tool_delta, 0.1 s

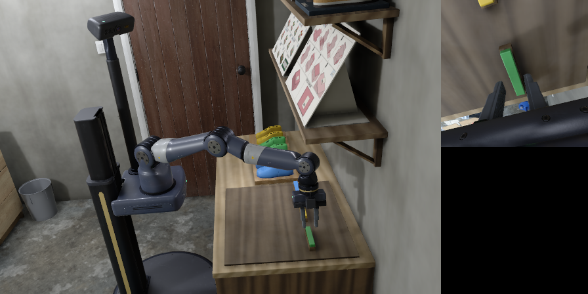R 223 927 1157, -1 98 -21, 100 0 -2, 31. Base. Camera 1005, -5 45 89, 99 10 0

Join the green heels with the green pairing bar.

R502500500 B500500500
